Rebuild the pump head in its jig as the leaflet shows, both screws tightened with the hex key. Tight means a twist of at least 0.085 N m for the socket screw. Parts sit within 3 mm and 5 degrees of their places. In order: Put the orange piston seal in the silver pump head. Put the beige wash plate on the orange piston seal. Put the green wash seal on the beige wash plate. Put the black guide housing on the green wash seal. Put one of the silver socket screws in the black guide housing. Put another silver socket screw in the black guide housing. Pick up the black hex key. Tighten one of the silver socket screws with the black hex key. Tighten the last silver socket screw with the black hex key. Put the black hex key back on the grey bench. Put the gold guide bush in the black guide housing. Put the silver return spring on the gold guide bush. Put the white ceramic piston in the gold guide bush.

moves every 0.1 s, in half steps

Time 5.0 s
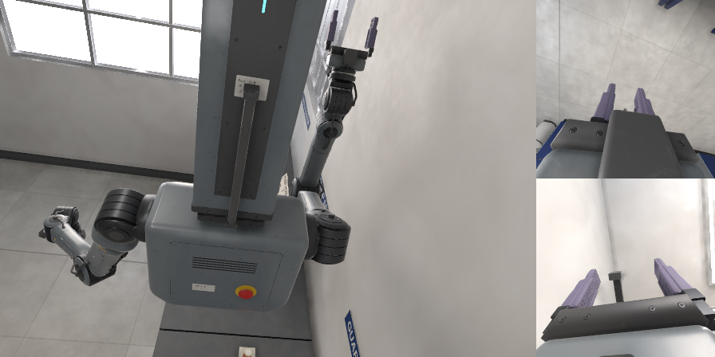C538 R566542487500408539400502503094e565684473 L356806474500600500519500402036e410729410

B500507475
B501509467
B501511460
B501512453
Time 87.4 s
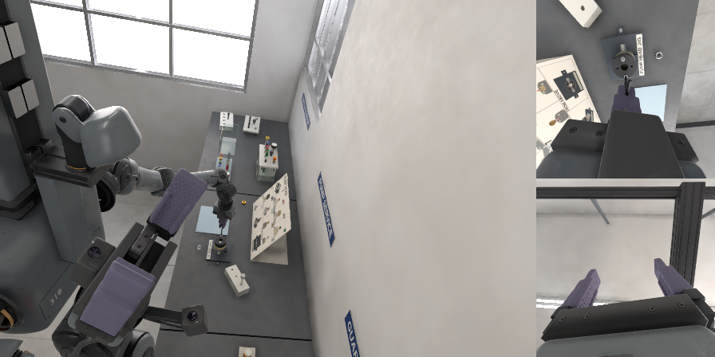C538 R491547296538408494519502598094e477688299 L498804535500600500404500529004e438712494

L500496498500410500500
L499500496500394500500
L500500502500392502500
L500500502500392500500e501528467
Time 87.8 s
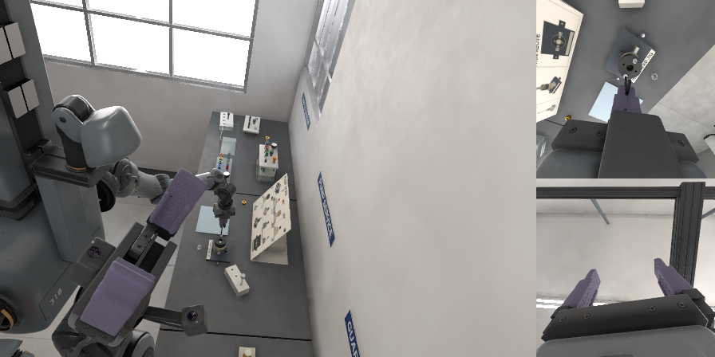C538 R491547296538408494519502598094e477688299 L498804535500600500410500456004e438718489

L502500500500392500500
L500502498500392500500
L500500500500392500500
L498500498500392500500
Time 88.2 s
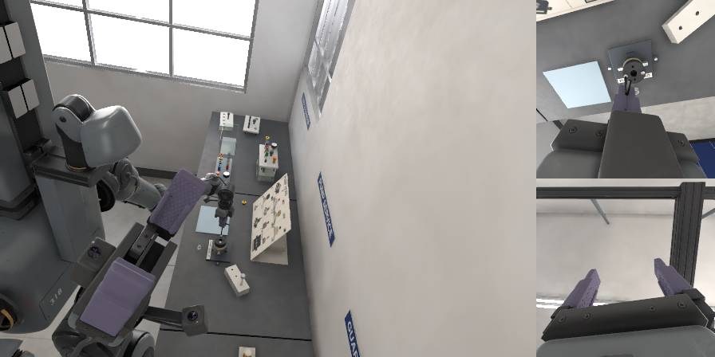C538 R491547296538408494519502598094e477688299 L498804535501600500474500404004e438724481

L500500500500392502500
L502500500500394502500
L502500500500394500500
L500500500500392500500
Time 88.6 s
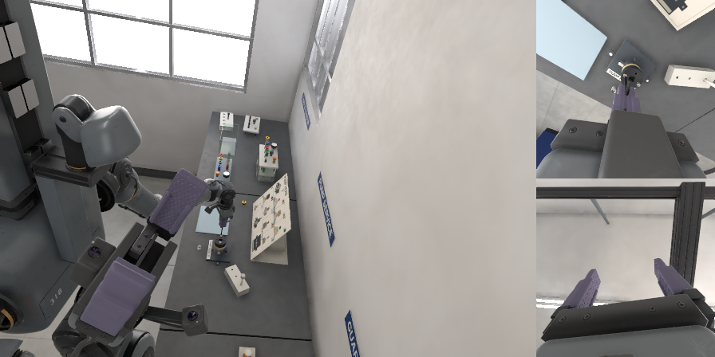C538 R491547296538408494519502598094e477688299 L498804534500600499554499416004e439729472

L500500500502392500500
L500500500502394502500
L500500500500394502500
L502498502500392500500
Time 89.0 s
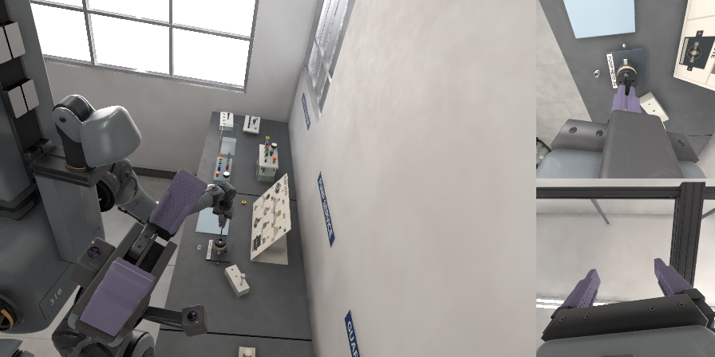C538 R491547296538408494519502598094e477688299 L498804534500600500599500484004e441731466

L500500500500392500500
L500502498500392500500
L500500500500392502500
L500498502500394502500
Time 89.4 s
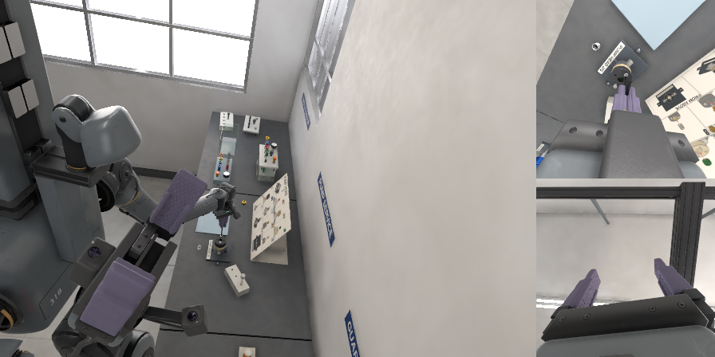C538 R491547296538408494519502598094e477688299 L498804534500600499578500563004e445731463

L500500502500394500500
L500500500500392500500
L500500500500392502500
L500498502500394502500e531486504
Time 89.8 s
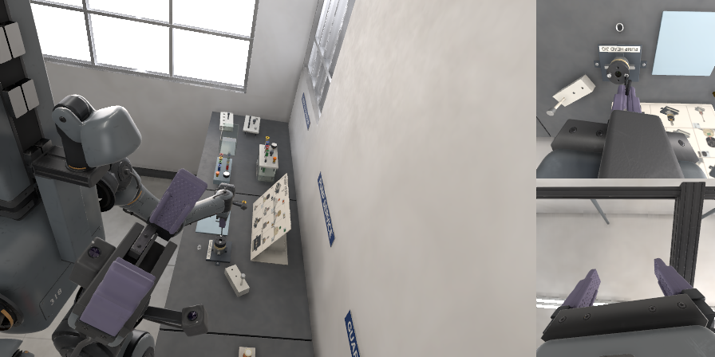C538 R491547296538408494519502598094e477688299 L498804534501600500506500600004e452728463

L500500502500394502500
L498500500500392502500
L500498500500392500500
L500500500500392500500e538470507
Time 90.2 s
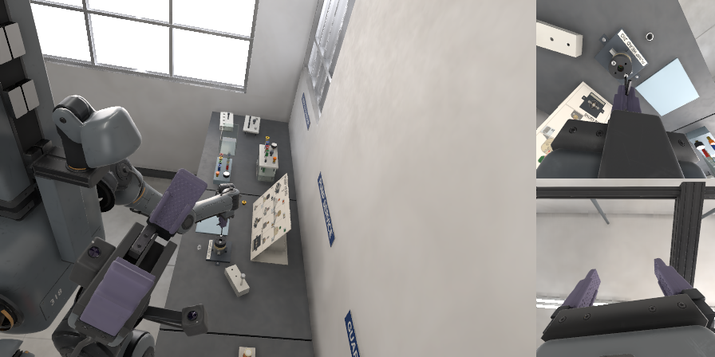C538 R491547296538408494519502598094e477688299 L498804535501600500430501571004e461723464

L500500500500400502500
L500500500500440502500
L502500500500480500500
hold
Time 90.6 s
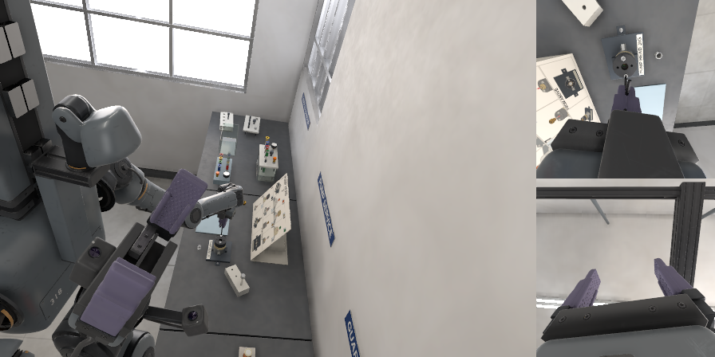C538 R491547296538408494519502598094e477688299 L498804534500600500405500530004e466719465

hold
L500502500
L500506498500502500500
L500510498
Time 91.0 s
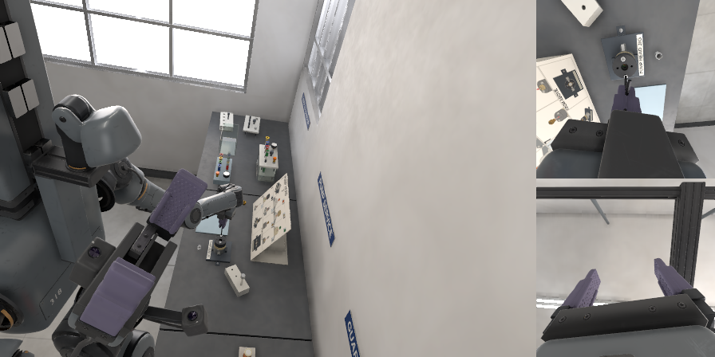C538 R491547296538408494519502598094e477688299 L498805534500600500405500531004e466719465

L500510500500508500500
L500506502500546500500
L500502502500588500500e466528495
L500500500500608500500
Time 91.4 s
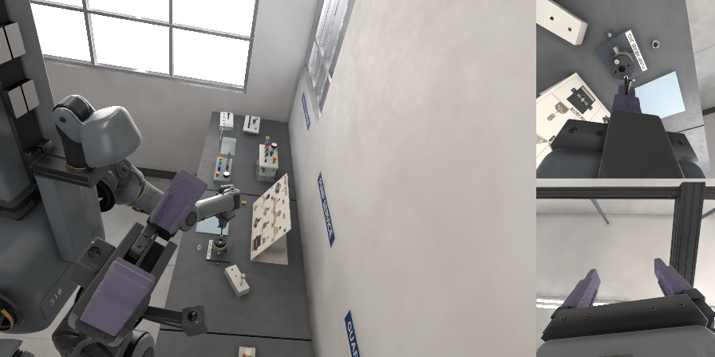C538 R491547296538408494519502598094e477688299 L498806535500600500428500569004e462722465

L498500500502612500500
L500500500500610500500
L500500500500610500500
L500500500500610500500
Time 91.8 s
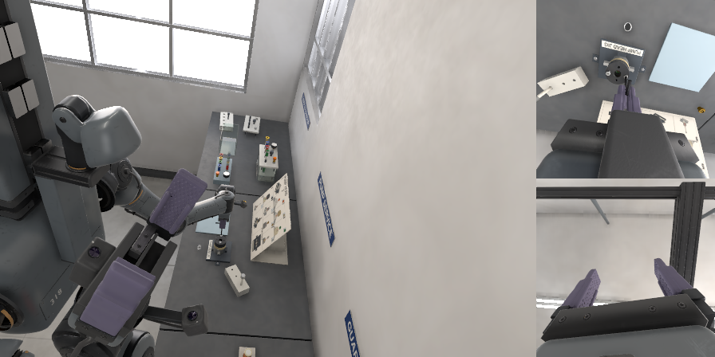C538 R491547296538408494519502598094e477688299 L498806535500600500505500600004e453728463

L498502500500610500500
L498500500500608500500
L498500500500608500500
L498500502500610500500
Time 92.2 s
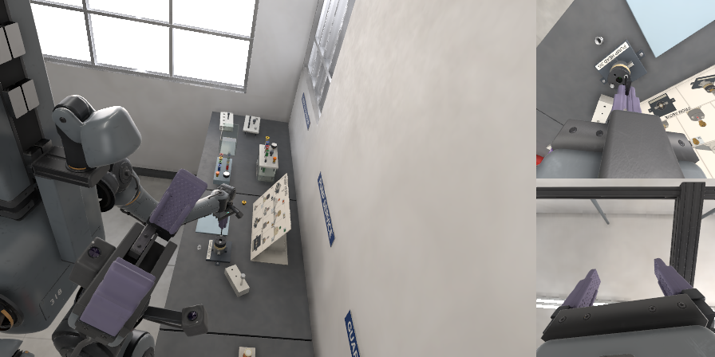C538 R491547296538408494519502598094e477688299 L498806534500600500578500562004e447731463

L500500502500608500500
L500500502502608500500
L500500502502610500500
L500500502502608500500e480494524
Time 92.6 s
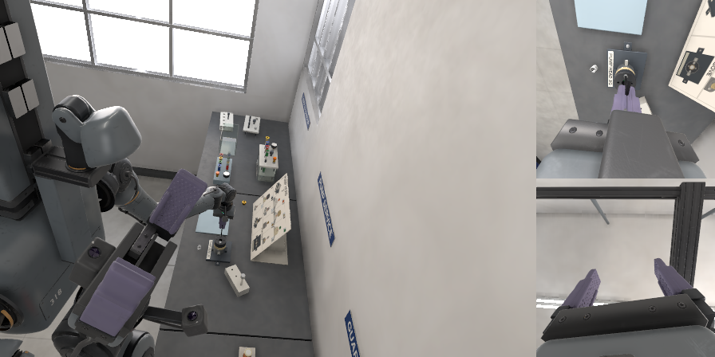C538 R491547296538408494519502598094e477688299 L498806534500600499598500483004e442731466

L500500502502608500500
L500500502500608500500
L502500502500608500500
L502500502500608500500
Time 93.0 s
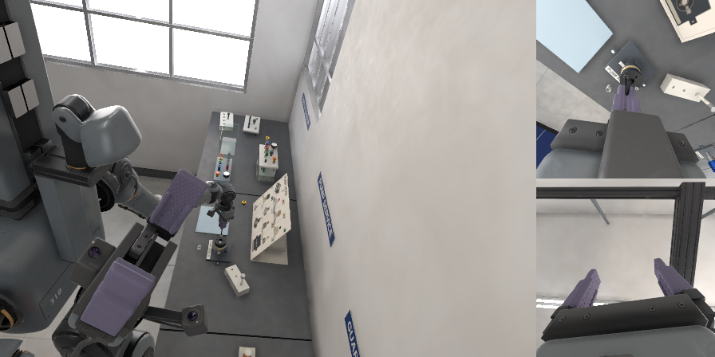C538 R491547296538408494519502598094e477688299 L498806535500600499553500415004e439729472

L502500502502608498500
L502500500502610498500
L502500500500610500500
L502500500500608500500
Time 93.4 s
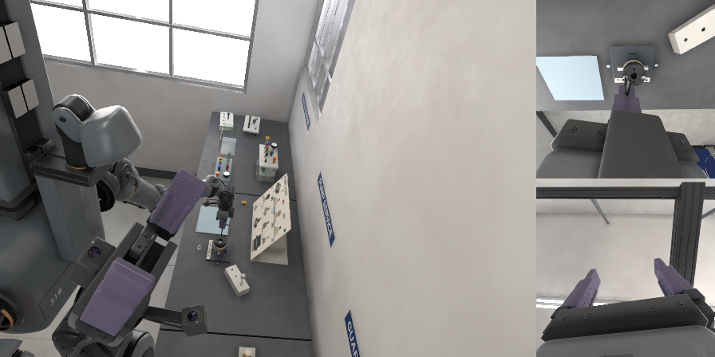C538 R491547296538408494519502598094e477688299 L498806535500600500471500404004e438724481

L502500500500608500500
L500500500500608500500
L500500500500608500500
L500500500500608500500
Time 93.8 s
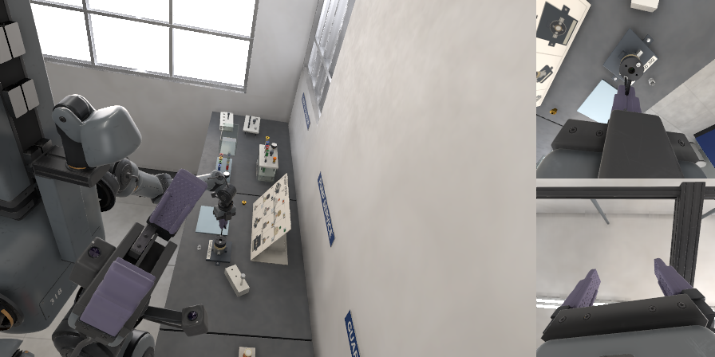C538 R491547296538408494519502598094e477688299 L498806534500600499409500458004e439717490

L500500500502608500500e500480522
L500500500502608500500
L500500500502602500500
L500500500500562500500
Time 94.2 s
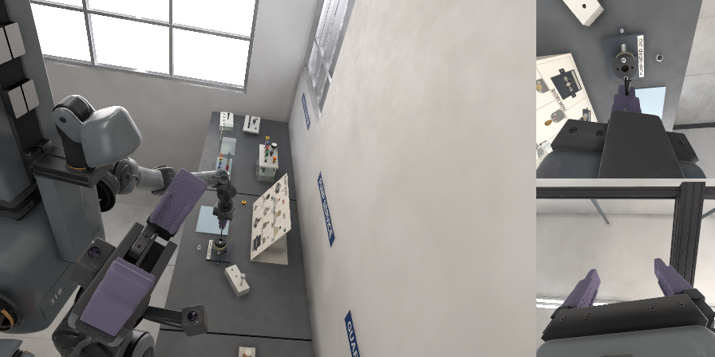C538 R491547296538408494519502598094e477688299 L498806534500600500406500533004e439712494

L500500500500520500500
hold
hold
L500494502500492500500
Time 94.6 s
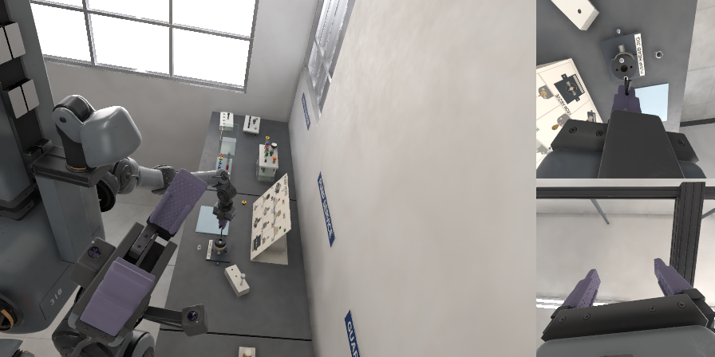C538 R491547296538408494519502598094e477688299 L498806534500600500407500536004e440711495

L500488502500480500500
L500488500500446500500e492516489
L500496500500410500500
L500500498500394500500
